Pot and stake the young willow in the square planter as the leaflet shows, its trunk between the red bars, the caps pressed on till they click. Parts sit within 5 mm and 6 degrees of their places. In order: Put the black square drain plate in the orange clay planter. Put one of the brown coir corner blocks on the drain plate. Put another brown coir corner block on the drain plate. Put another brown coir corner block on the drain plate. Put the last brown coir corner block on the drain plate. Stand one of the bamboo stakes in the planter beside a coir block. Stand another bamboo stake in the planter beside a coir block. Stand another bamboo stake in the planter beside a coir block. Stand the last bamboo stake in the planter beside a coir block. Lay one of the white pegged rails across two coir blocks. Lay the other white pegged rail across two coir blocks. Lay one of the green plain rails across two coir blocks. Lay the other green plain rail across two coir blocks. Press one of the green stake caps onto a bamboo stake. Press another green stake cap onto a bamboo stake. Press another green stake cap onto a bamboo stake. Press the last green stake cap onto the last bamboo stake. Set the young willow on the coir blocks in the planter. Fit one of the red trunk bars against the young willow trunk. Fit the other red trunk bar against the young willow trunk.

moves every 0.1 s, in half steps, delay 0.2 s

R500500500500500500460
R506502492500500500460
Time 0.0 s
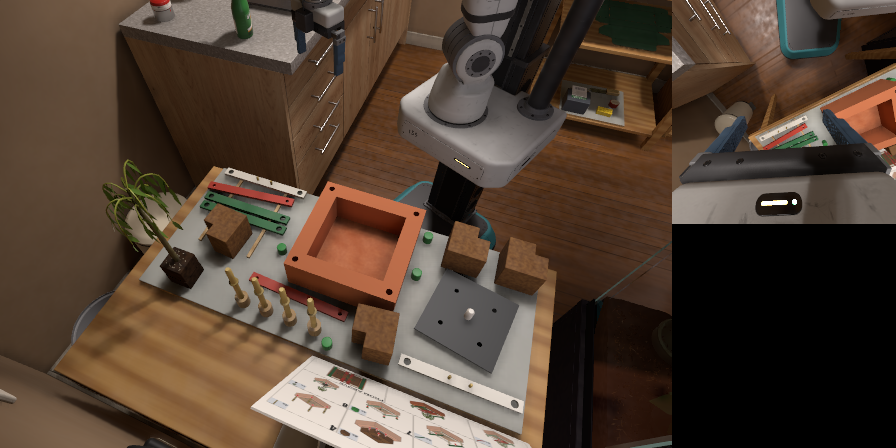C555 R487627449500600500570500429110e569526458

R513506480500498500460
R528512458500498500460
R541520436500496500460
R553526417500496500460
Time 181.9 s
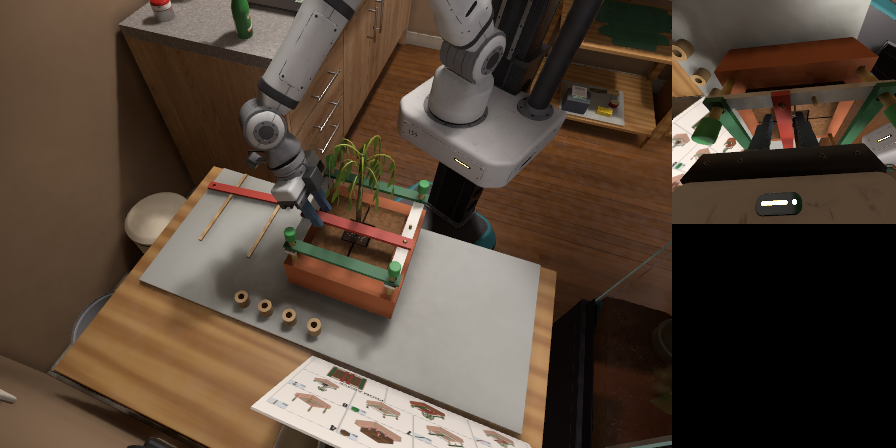C555 R490661367539591484537500593032e523548420

R443474536500498500500
R425494550500496500500
R417516557500496500500
R413528561500496500500
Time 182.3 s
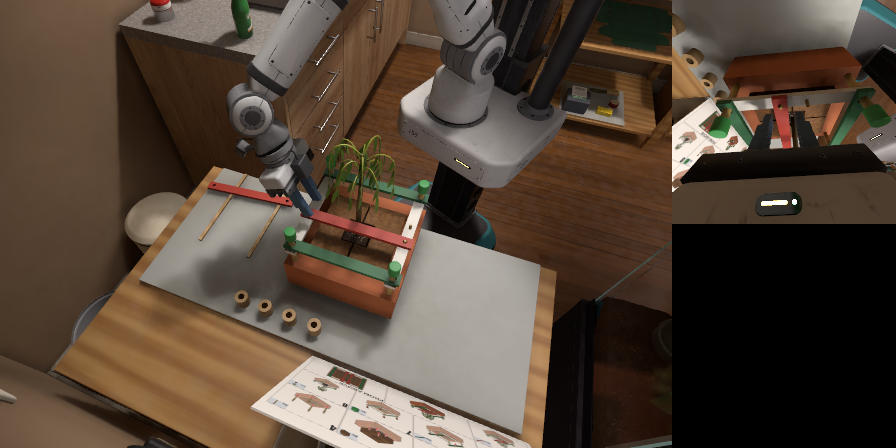C555 R481656373539591485536500593032e519549424

R412528563500496500500
R415528562500496500500
R416530561500496500500
R415532562500496500500
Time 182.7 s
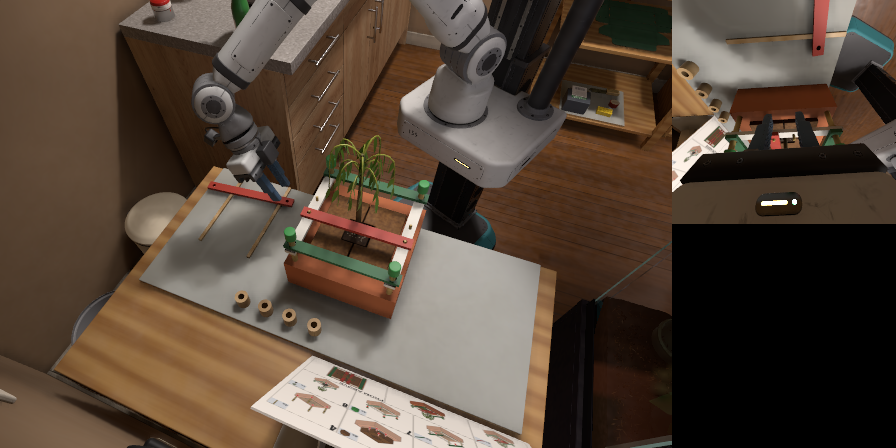C555 R463661386540590486533500594032e507557428

R413534561502496501500
R414534560502496501500
R417536559499496502500
R420540559499496502500
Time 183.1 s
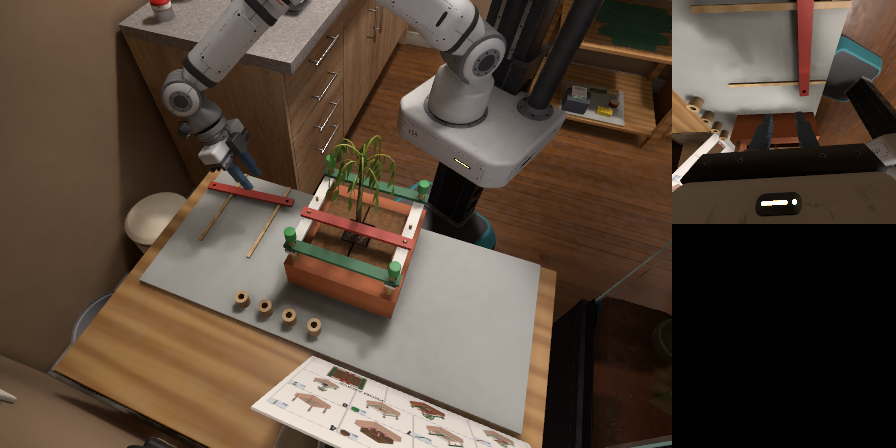C555 R445668399541590487530500595032e495569433

R422544556500496500500
R436544546
R451542535502498501500
R471532520
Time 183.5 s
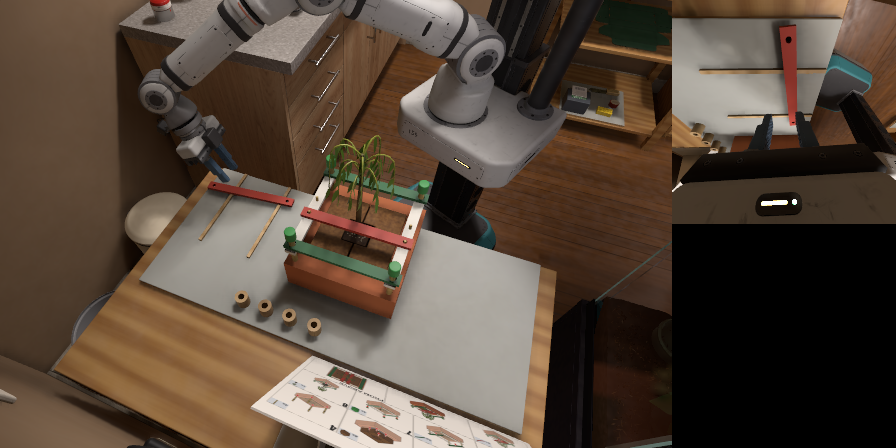C555 R429676411541590488528500596032e485585438

R484522510
R495512503
hold
hold
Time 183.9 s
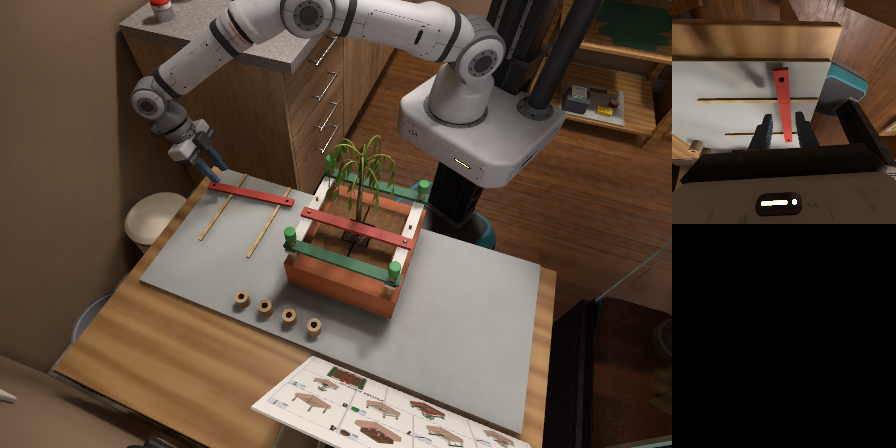C555 R423682415541590488527500596032e482591439

hold
hold
R500508500
R502520501
R502536501
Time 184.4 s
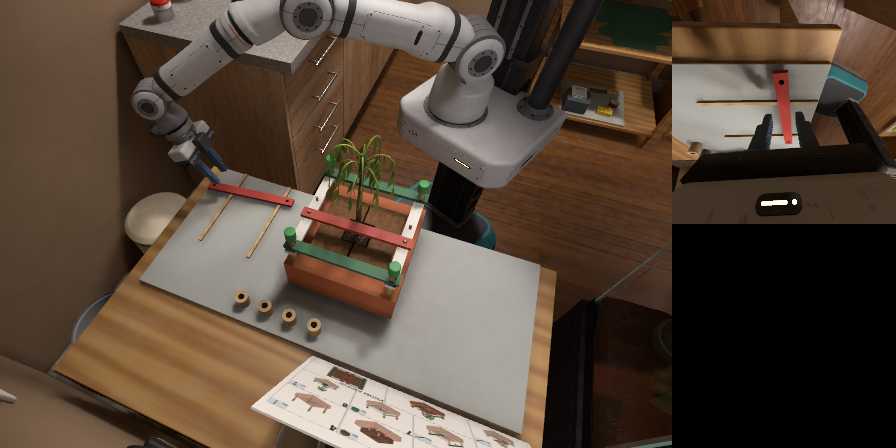C555 R423683415541591489527500596032e482591439

R501544498
R501542498
R500534500
R499522502
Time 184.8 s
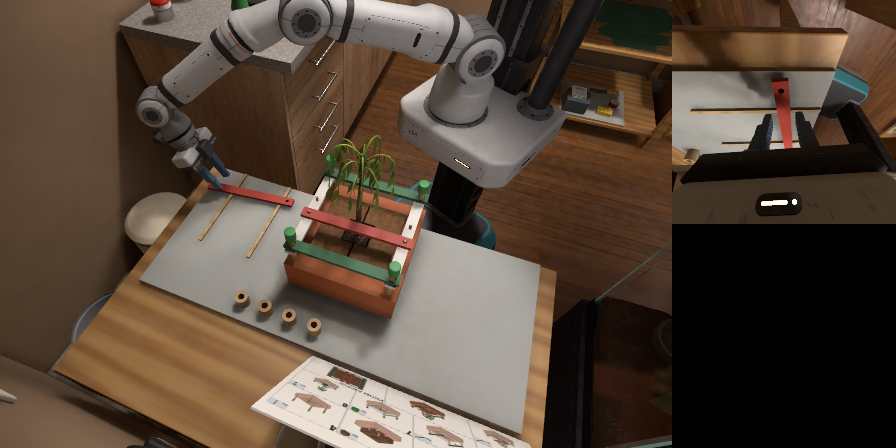C555 R423690415541590489527500596032e480596438

R502516501
R500508500
hold
R500500500
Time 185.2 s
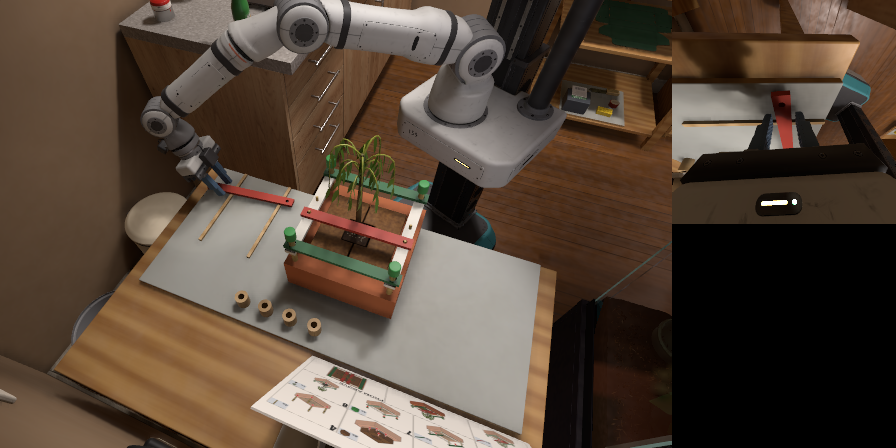C555 R423695415541590489527500596032e479598438

R500500500500498500468
hold
R500498500500500500500
hold
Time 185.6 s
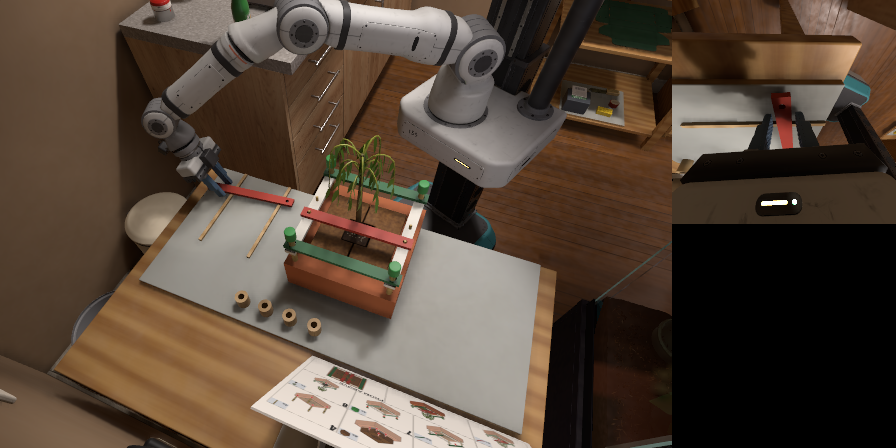C555 R423695415541591489526500597032e479598438

hold
hold
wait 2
R502486501
R503468500
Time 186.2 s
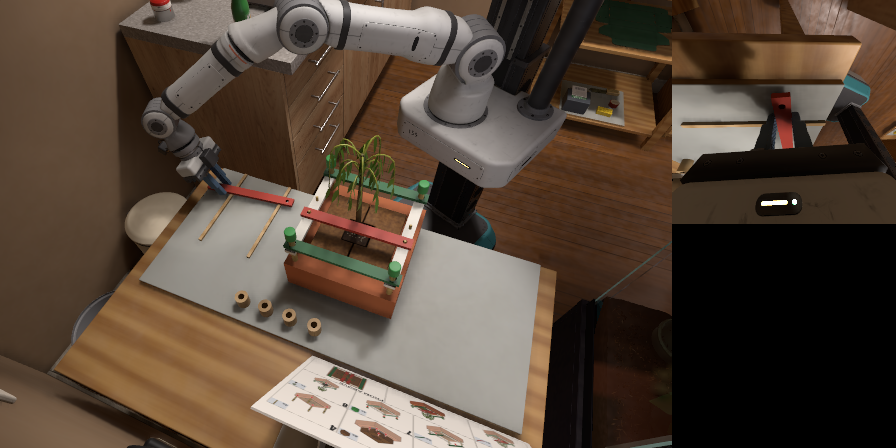C555 R423695415541591489527500596021e479598438

R505438497
R512414494500502500500
R523398487
R536398480500504500500
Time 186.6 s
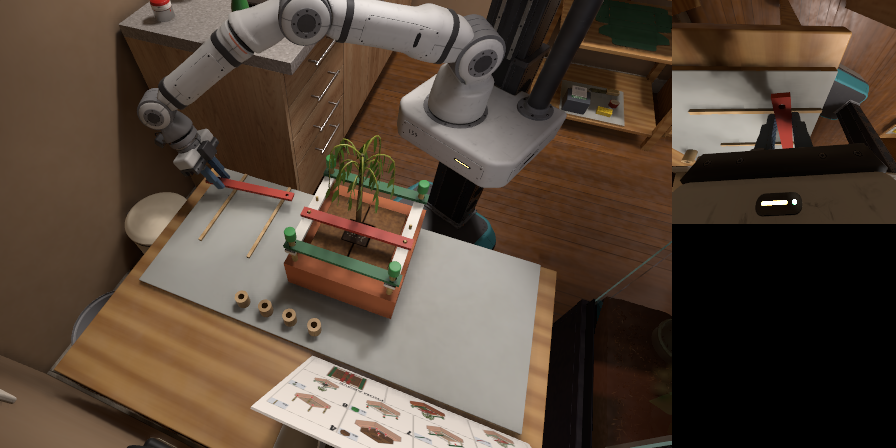C555 R424684414540591488527500596021e482590438

R549406470500506500500
R563418463498508499500
R576430458500508497500
R584442455501508498500
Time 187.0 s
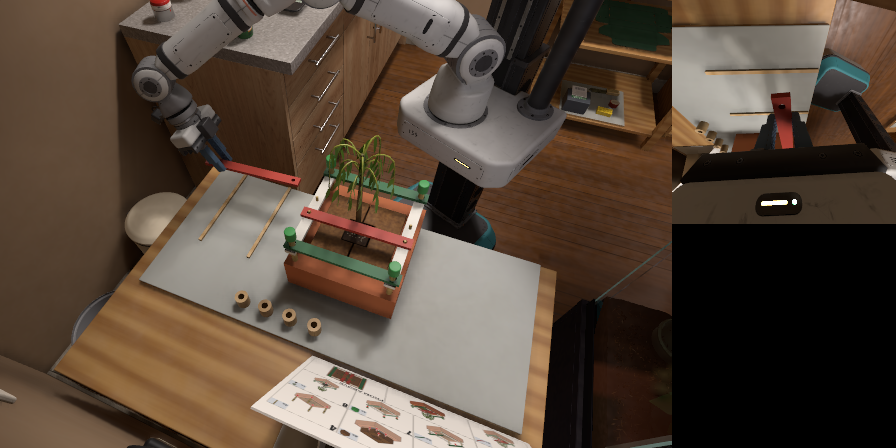C555 R434664408539591486531501595021e492571437

R591456453500506500500
R596468453498504499500
R599478456
R602488456501502498500
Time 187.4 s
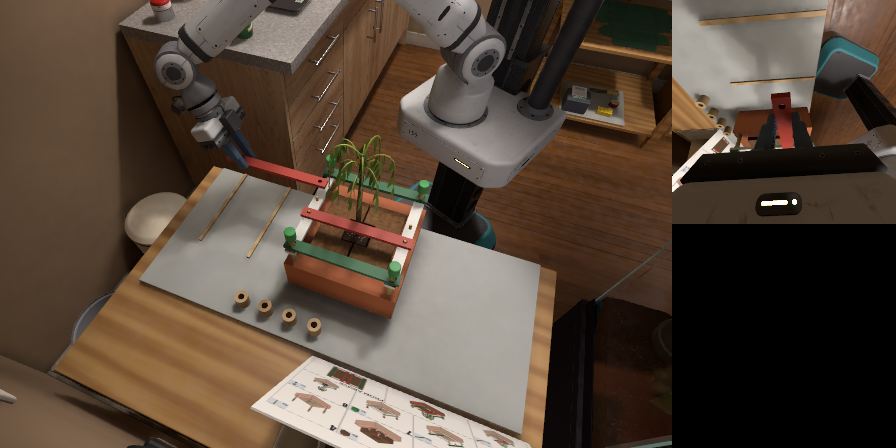C555 R453655399539591485535501594021e506556434

R603496457
R603502457
R600506457498500499500
R596508453
